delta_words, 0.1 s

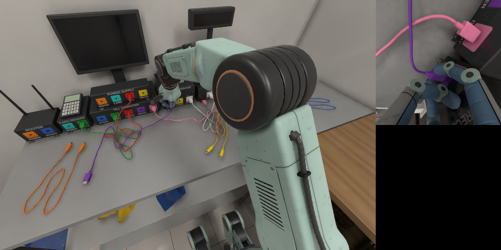R -85 448 558, -9 94 34, -31 -35 89, 21, tips 0 24 107, 14 -8 142, -13 -7 142. Base. Head -21 47. Camera 491, 0 73 68, 100 0 0

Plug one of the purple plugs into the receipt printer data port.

R left 1 down 6 away 6 tipaway 0 close 15t500502500i476506490m524505489 B500500500
